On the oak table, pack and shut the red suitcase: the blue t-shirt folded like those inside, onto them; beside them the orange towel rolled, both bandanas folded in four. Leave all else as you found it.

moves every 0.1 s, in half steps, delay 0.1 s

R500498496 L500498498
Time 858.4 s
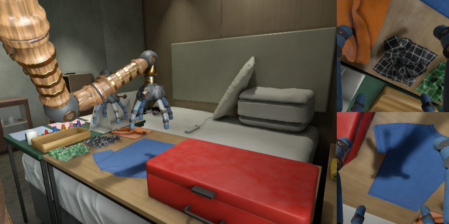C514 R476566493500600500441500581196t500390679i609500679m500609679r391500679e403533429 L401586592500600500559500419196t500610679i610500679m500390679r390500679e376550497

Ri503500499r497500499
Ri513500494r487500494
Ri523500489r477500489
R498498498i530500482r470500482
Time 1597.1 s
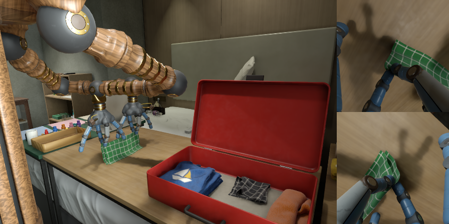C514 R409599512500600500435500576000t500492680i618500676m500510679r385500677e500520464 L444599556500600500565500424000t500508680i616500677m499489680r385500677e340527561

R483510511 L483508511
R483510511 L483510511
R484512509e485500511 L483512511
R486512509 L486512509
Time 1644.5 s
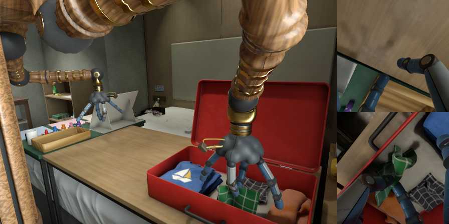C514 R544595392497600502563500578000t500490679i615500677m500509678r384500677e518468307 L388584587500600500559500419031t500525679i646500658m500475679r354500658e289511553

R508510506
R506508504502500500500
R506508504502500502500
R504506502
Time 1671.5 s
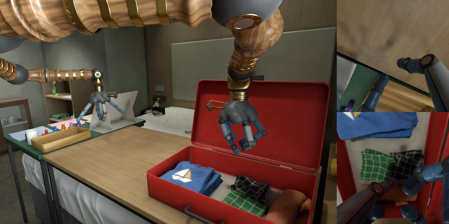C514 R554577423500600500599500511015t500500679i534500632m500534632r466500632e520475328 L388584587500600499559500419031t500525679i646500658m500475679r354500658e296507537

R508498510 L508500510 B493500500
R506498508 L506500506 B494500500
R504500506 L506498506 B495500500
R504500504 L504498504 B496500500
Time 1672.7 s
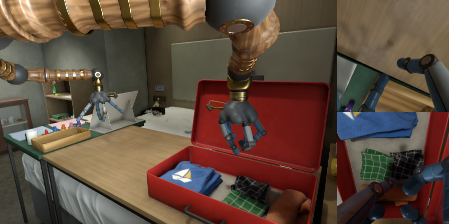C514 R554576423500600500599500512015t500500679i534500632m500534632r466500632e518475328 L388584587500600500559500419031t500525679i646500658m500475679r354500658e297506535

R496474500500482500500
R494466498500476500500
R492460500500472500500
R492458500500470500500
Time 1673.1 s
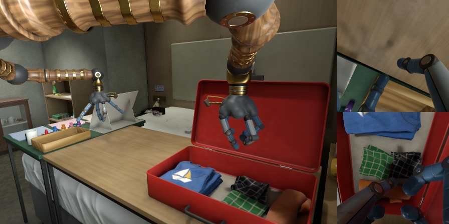C514 R553570423500600500596500529015t500500679i534500632m500534632r466500632e518472327 L388584587500600500559500419031t500525679i646500658m500475679r354500658e297506535

R492460500500468500500e502478510
R494464500500468500500
R494466502500468500500
R494468500500468500500
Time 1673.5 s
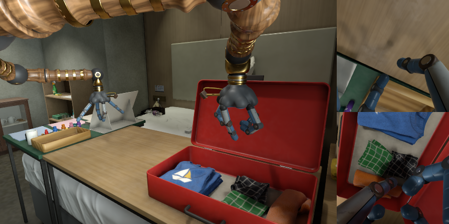C514 R552562423500600500586499551015t500500679i534500632m500534632r466500632e518468326 L388584587500600500559500419031t500525679i646500658m500475679r354500658e297507535

R494468500500468500500
R494468500500468502500e502486510
R494470500498470500500
R494470500500470500500
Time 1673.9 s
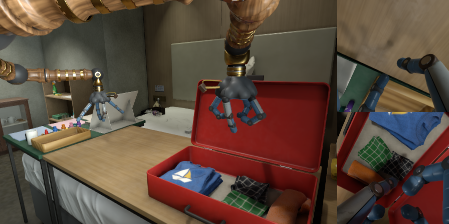C514 R551555423500600500571500571015t500500679i534500632m500534632r466500632e517464326 L388584587500600500559500419031t500525679i646500658m500475679r354500658e297506535

R492472500500468500500
R494472500500468500500
R494472500500468500500
R494474500500468500500e501488512
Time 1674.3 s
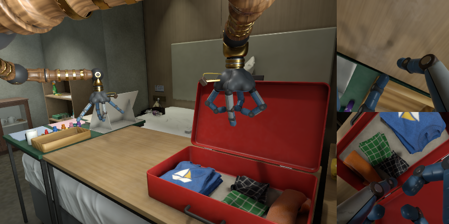C514 R550549424500600500551500586015t500500679i534500632m500534632r466500632e517462325 L388584587500600500559500419031t500525679i646500658m500475679r354500658e297506535

R494476502500468500500
R494478502500468500500
R494480500500470500500
R496480500500470500500
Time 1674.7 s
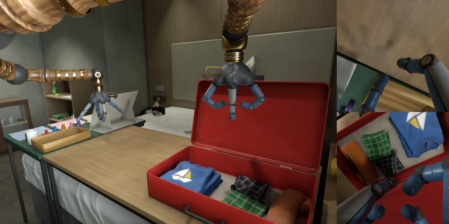C514 R549545424500600500529500596015t500500679i534500632m500534632r466500632e516460325 L388584587500600500559500419031t500525679i646500658m500475679r354500658e297506535

R496482500500472500500
R496486500500474500500e502496510
R496492500498480500500e501492512
R496494500498488500500
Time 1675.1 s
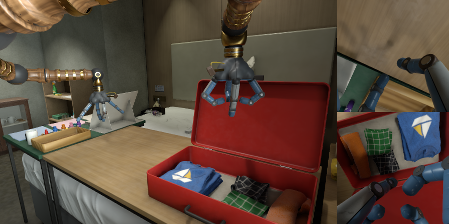C514 R548542424500600500510500600015t500500679i534500632m500534632r466500632e516459325 L388584587500600500559500419031t500525679i646500658m500475679r354500658e297507535

R498496500500494500500
hold
R498498498
hold
hold
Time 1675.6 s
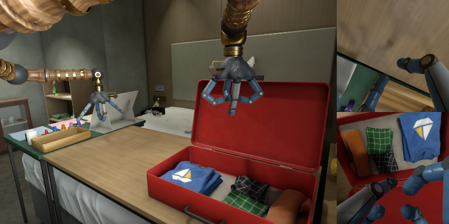C514 R548541424500600500507500600015t500500679i534500632m500534632r466500632e516459325 L388584587500600500559500419031t500525679i646500658m500475679r354500658e297506535

hold
Rt500495503i502500506m500501505r498500506
Rt500468511i521500530m500512525r480500530
Rt500429511i560500544m500540544r437500543
Rt500417501i595500522m500559538r408500525
Rt500428489i585500494m500555519r417500496
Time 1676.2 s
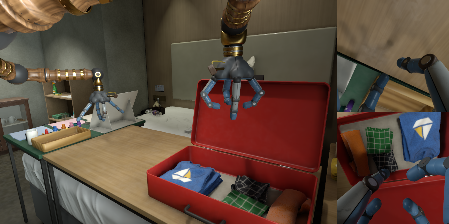C514 R548542424500600500507500600095t500446692i575500674m500560671r424500674e516459325 L388584587500600500559500419031t500525679i646500658m500475679r354500658e297507535

Rr455500484
Rt500482493i519500488m500518498r484500489
Rr491500492
Rt500497499i503500497m500505499
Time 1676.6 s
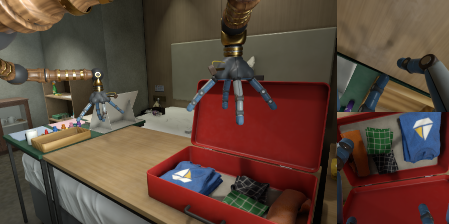C514 R548542424500600500507500600196t500391679i644500659m500607679r360500662e516459325 L388584587500600500559500419031t500525679i646500658m500475679r354500658e297507535

Rt500499500
hold
R498496500t500509500m500494500
R498492500500496498500t500513500m500489500
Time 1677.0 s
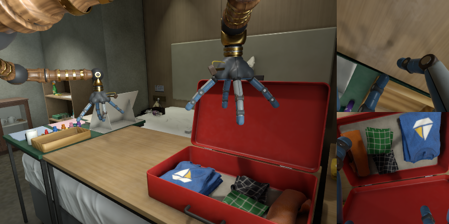C514 R548541424500600500507500600196t500390679i645500658m500610679r355500657e516459325 L388584587500600500559500419031t500525679i646500658m500475679r354500658e297507535

R500484502500492496500m500488500
R502476504502488494500t500508500m500489500
R504470506502484492500t500505500m500489500
R506466506502482490500t500505500m500489500
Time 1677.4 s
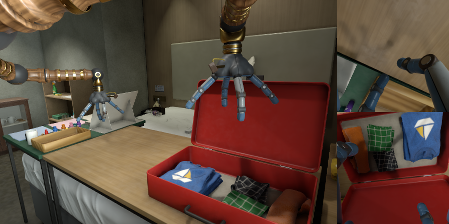C514 R549538425503600501500499600170t500405679i645500657m500594679r354500657e516457325 L388584587500600500559500419031t500525679i646500658m500475679r354500658e297507535

R506466510502482490500t500506500m500489500
R507466512500482490500t500507500m500488500
R507466512500482490500t500508500m500488500e499482514
R509468512502482490500t500508500m500488500e499482512
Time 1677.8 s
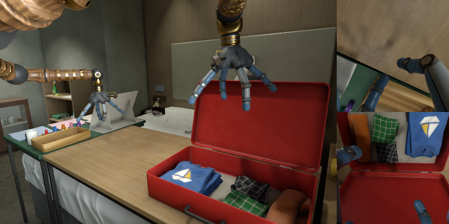C514 R551531428510599503485499599147t500413679i645500657m500579679r354500657e515453325 L388584587500600500559500419031t500525679i646500658m500475679r354500658e297507535

R509468512502482490500t500508500m500488500e500486510
R509468512502482490500t500508500m500488500e500488510
R511470515502482490500t500508500m500488500
R513468517502482492500t500508500m500495500
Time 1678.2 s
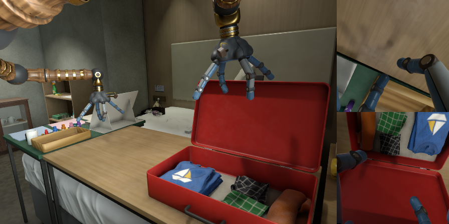C514 R554524431517598506471499596122t500424679i645500657m500565679r354500657e515449326 L388584587500600500559500419031t500525679i646500658m500475679r354500658e297507535

R511468517502482492500t500509500m500495500
R511470515502482490500t500511500m500496500
R511472515502482490500t500512500
R511472515504484490500t500504499i500500501m500493499r501500501
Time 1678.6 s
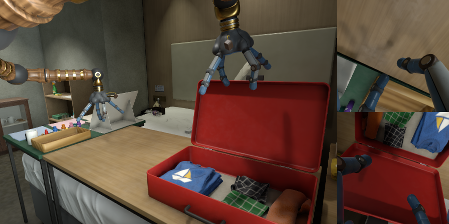C514 R558518436522597511458500591103t500436679i645500657m500558679r354500657e514448327 L388584587500600500559500419031t500525679i646500658m500475679r354500658e297507535

R513470517506486492500t500502500i501500500m500499500r499500500e500494506
R513470515506486492500t500503500m500501500
R513472515504486492500
R513472517504486492500
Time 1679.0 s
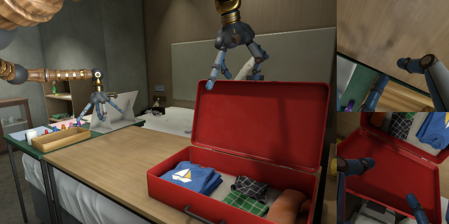C514 R561511440526595517448499585095t500442679i647500657m500556679r353500657e514447327 L388584587500600500559500419031t500525679i646500658m500475679r354500658e297507535

R513472519506488492500
R515474519506488492500
R515476519506486494500
R515478521506486494500
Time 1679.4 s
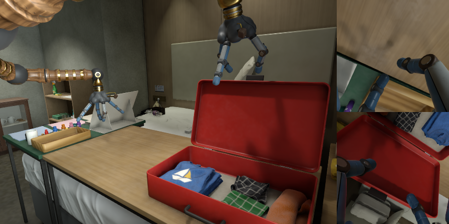C514 R565506444529593523439499579095t500443679i646500657m500557679r354500657e514447327 L388584587500600500559500419031t500525679i646500658m500475679r354500658e297507535

R517482521506486492500e503500514
R519484523504486492500e505506518
R519488525504488492500e507512520
R519494525504490494500e507514520
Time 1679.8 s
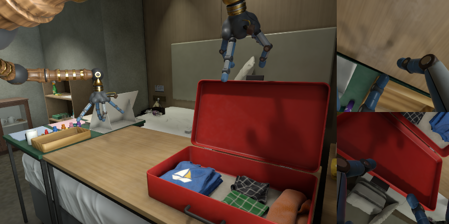C514 R569502450530591530431500572095t500443679i646500657m500557679r354500657e515448330 L388584587500600500559500419031t500525679i646500658m500475679r354500658e297507535

R523496525504492494500e507514522
R521498525504492496500e509516528
R521500525502494498500e508514534
R521500525502496498500e508512536
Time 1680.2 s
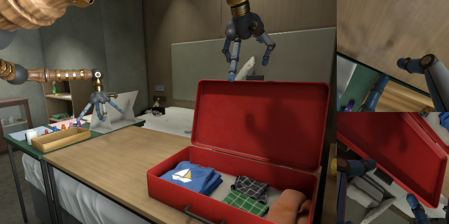C514 R574502456531589534426500567095t500443679i646500657m500557679r354500657e517450335 L388584587500600500559500419031t500525679i646500658m500475679r354500658e297506535

R521502527502496498500
R521502527502496498500
R519502525502496496500
R517502521502496496500
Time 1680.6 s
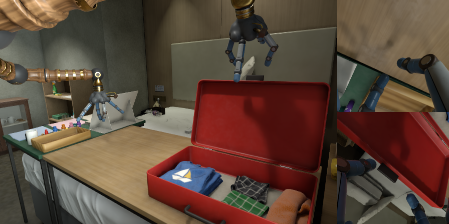C514 R579503462530588536424500565095t500443679i646500657m500557679r354500657e518453341 L388584587500600500559500419031t500525679i646500658m500475679r354500658e297506535

R513502517
R509502512
R506500506
hold
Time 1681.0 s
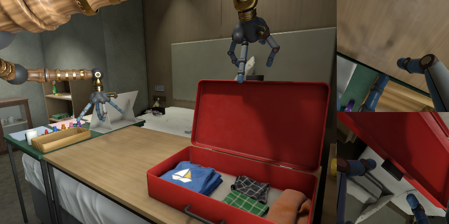C514 R583504466530588537423500564095t500443679i646500657m500557679r354500657e518455345 L388584587500600500559500419031t500525679i646500658m500475679r354500658e297506535

hold
R496498498502498500500
hold
R498498498500500500500
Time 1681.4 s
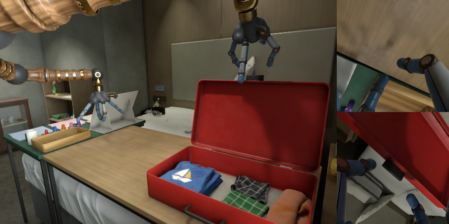C514 R583504466530588538422500563095t500443679i646500657m500557679r354500657e519455344 L388584587500600500559500419031t500525679i646500658m500475679r354500658e297506535

R500500500
R500504502
R500506502e499500512
R500506502
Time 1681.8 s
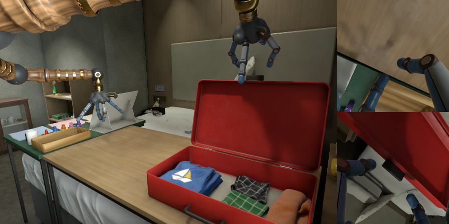C514 R583504467530588538422500563095t500443679i646500657m500557679r354500657e519455345 L388584587500600500559500419031t500525679i646500658m500475679r354500658e297506535

R500506502
R502508502
R502508502
R502508502
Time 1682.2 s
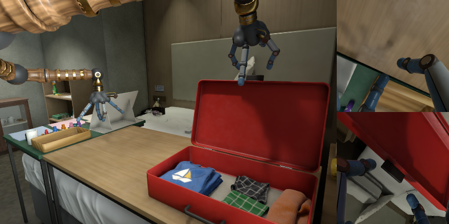C514 R584507468530588537422500563095t500443679i646500657m500557679r354500657e519456346 L388584587500600500559500419031t500525679i646500658m500475679r354500658e297506535

R502508502
R500508502
R500508504
R500508504
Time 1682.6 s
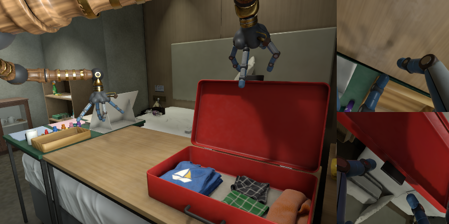C514 R584509469530588537422500563095t500443679i646500657m500557679r354500657e519457347 L388584587500600500559500419031t500525679i646500658m500475679r354500658e297506535

R500508502
R500508502
R502508502
R502508502500500498500
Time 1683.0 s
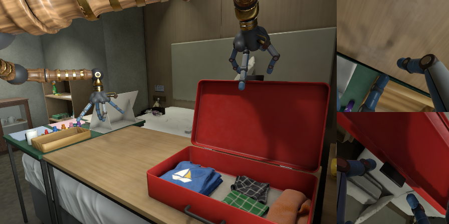C514 R585511470530588537422500563095t500443679i646500657m500557679r354500657e519459348 L388584587500600500559500419031t500525679i646500658m500475679r354500658e297506535

R502506502
R500506504
R500508504
R500508502
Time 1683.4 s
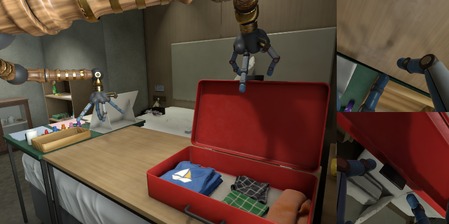C514 R586513471531588537422500563095t500443679i646500657m500557679r354500657e519460350 L388584587500600500559500419031t500525679i646500658m500475679r354500658e297506535

R502508502
R502508502
R502508502
R500506502
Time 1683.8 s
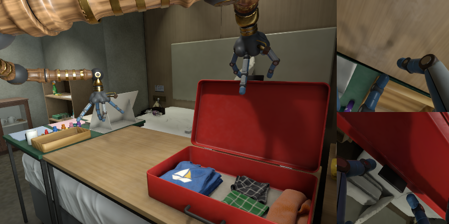C514 R586515472531588537422500563095t500443679i646500657m500557679r354500657e520461351 L388584587500600500559500419031t500525679i646500658m500475679r354500658e297506535

R500506502
R500508504
R502508504
R502508502e499500516
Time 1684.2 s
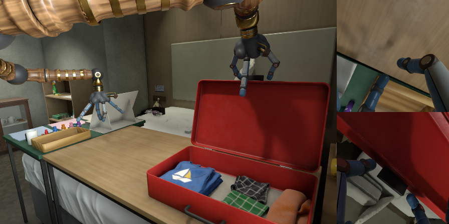C514 R587517473531587537422500563095t500443679i646500657m500557679r354500657e520463352 L388584587500600500559500419031t500525679i646500658m500475679r354500658e297506535

R500506500e499504512
Re500506510
hold
hold
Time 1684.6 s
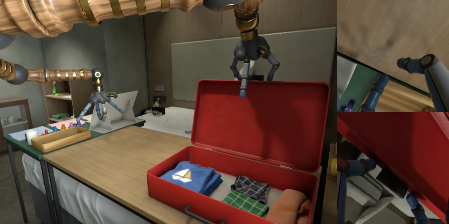C514 R587518474531587538422500563095t500443679i646500657m499557679r354500657e520462352 L388584587500600500559500419031t500525679i646500658m500475679r354500658e297506535

Rt500502500m501499500
Rt500508500m501493500
R498498500t500513500m501488500
Rt500513500m501488500
R498500498t500506500m500490500
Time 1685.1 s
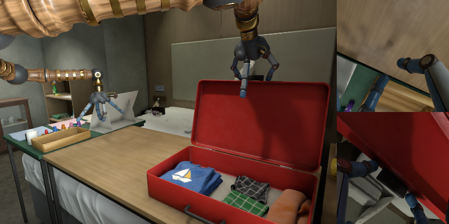C514 R587518474531587537422500563076t500453679i646500657m500549679r354500657e520462353 L388584587500600500559500419031t500525679i646500658m500475679r354500658e297507535

Rt500501500m500495500
Rt500504499m500498499
Rt500511496i497500503m501489496r503500503
Rt500517493i493500506m501481492r507500506
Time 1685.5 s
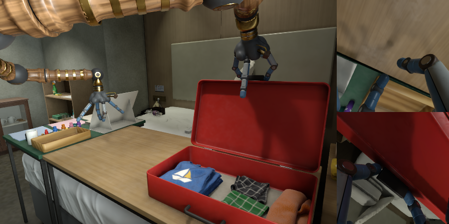C514 R587518474531587537422501563066t500457679i646500658m500543678r354500658e520462352 L388584587500600500559500419031t500525679i646500658m500475679r354500658e297506535

Rt500516494i491500508m501480492r508500507
R496496498i492500506r508500506
Rt500516494i492500506m501479492r508500506
Ri492500506r508500506
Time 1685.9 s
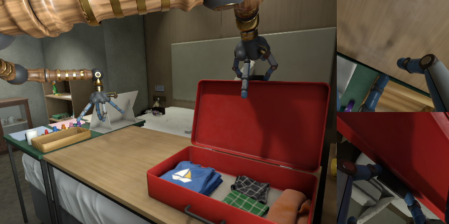C514 R588518473531587537422501563064t500458678i635500666m500542678r365500666e520462352 L388584587500600500559500419031t500525679i646500658m500475679r354500658e297507535

Ri492500505r508500505
Ri494500504r507500505
hold
Ri495500503m500480492r504500502
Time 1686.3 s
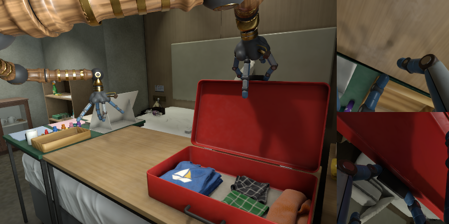C514 R588518473531587537423500563064t500458678i628500672m500542678r372500672e520462352 L388584587500600500559500419031t500525679i646500658m500475679r354500658e297506535

Rt500515494i497500502r499500499
Rr498500499
Ri499500500r502500501
Ri500499500m500479492r503500501
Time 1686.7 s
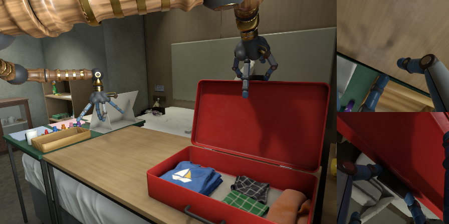C514 R588518473531587537422500563064t500458678i624500674m500542678r373500672e520462352 L388584587500600500559500419031t500525679i646500658m500475679r354500658e297506535

Ri499500500r501500500
Ri498500501r503500501
Rr505500503
Ri497500501r506500503
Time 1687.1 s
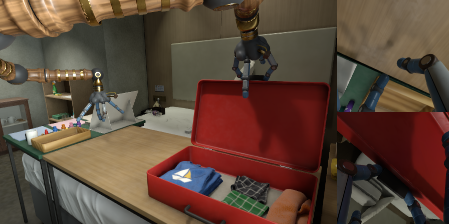C514 R588518473531587537422500563064t500458678i623500674m500542678r378500674e520462352 L388584587500600500559500419031t500525679i646500658m500475679r354500658e297506535

hold
Ri497500501m500480492
Ri496500502r502500501
R494496496
R490494492
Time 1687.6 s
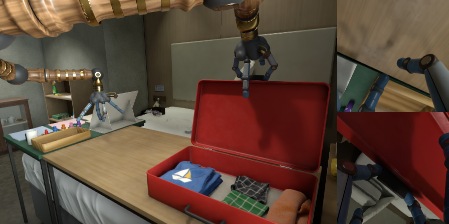C514 R587518473531587537422500563064t500458678i617500677m500542678r383500677e520462352 L388584587500600500559500419031t500525679i646500658m500475679r354500658e297506535

R487492487
R483490481500500502500
R479490477
R477490475
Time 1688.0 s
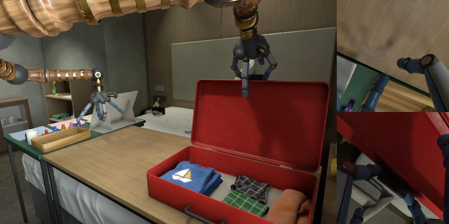C514 R585517470531588537423500563064t500458678i616500677m500542678r383500677e520461348 L388584587500600500559500419031t500525679i646500658m500475679r354500658e297506535

R475490473500500502500
R475490473498500504500e497492482
R475492475e498490490
R477494475e499492488
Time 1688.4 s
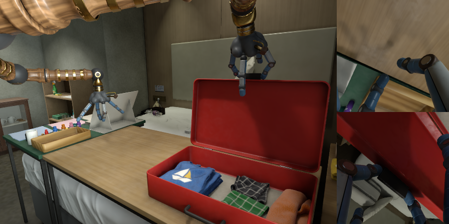C514 R580515464530588536423500563064t500458678i616500677m500542678r383500677e519459341 L388584587500600500559500419031t500525679i646500658m500475679r354500658e297506535

R475494475
R475494473498500504500
R475494473
R477496475
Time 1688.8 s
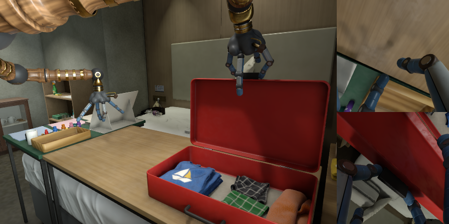C514 R575514458530589536423500563064t500458678i616500677m500542678r383500677e518457335 L388584587500600500559500419031t500525679i646500658m500475679r354500658e297506535

R475496475
R475498473498500504500
R475498473e497496486
R475498475e495494482
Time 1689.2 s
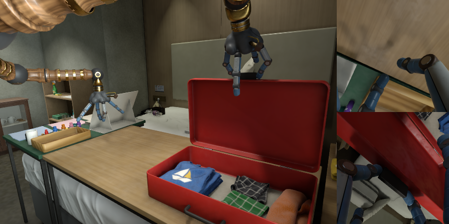C514 R571514453529589535423500563064t500458678i616500677m500542678r383500677e517456329 L388584587500600500559500419031t500525679i646500658m500475679r354500658e297506535

R475500475
R475500475
R475500475498500504500
R477500475
